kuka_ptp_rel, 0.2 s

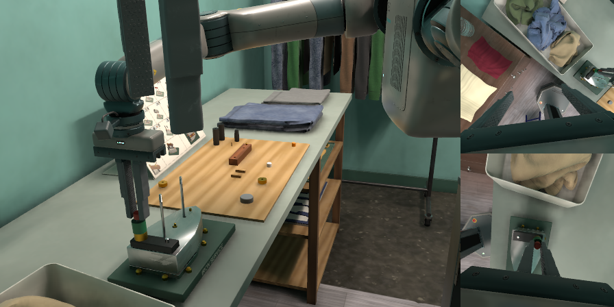R joints 84 2 -95 77 -95 84 1, 617 93 149, 0 0 -100, 96 -26 0, 17. L joints 135 75 -105 111 -69 112 -112, 444 480 470, 0 0 -100, 50 -86 0, 128. Torso joints 786. Base. Camera 338 870 565, 11 -93 -35, -99 -10 -4

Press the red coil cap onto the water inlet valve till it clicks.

R: PTP_REL {A1 -0.18, A2 -0.09, A3 -0.12, A4 -0.07, A5 -0.15, A6 -0.15, A7 0.05}
R: GRIP(7.2)
